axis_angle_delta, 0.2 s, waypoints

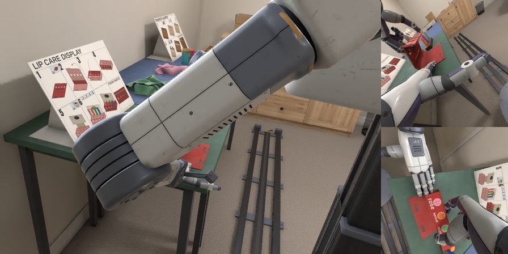R 384 -197 901, -20 -46 -86, 73 52 -45, 57, tips 15 9 125, 23 78 125, 6 85 125, -10 40 66, -21 39 59. L 341 -28 765, 0 -12 -99, -23 96 -12, 96, tips 123 -21 42, 27 -149 89, 4 -162 90, -19 -152 88, -39 -123 85. Base. Camera 113 626 1350, 28 -84 -46, -93 -36 10

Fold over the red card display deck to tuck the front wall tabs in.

right position: -3.4 0.0 -2.3; rotation: -0.34 -0.83 -0.44 19.6; gripper: 6.1; thumb: 0.0 0.0 0.0; index: 0.2 1.2 0.0; middle: 0.1 -0.1 0.1; ring: 0.0 0.0 -0.1; little: -0.1 0.1 -0.1
left position: -0.2 0.9 -1.7; rotation: 0.91 0.39 0.17 6.6; thumb: 0.0 0.0 0.1; index: -0.5 0.8 1.1; middle: -0.5 0.9 1.2; ring: -0.4 1.0 1.2; little: -0.1 0.1 0.1
base: 0.0 0.0 0.0
